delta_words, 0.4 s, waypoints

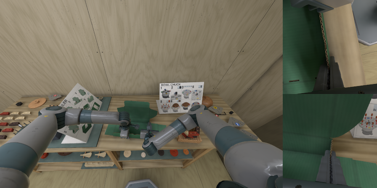R 69 729 423, 8 51 86, 100 1 -9, 2. L -106 756 329, 1 100 1, -9 1 -100, 3. Base. Camera 773, 0 67 74, 100 0 0

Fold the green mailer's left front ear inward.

R down 8 away 1 tipnear 1 close 2 L down 1 away 2 tipaway 0 open 41 B500500500
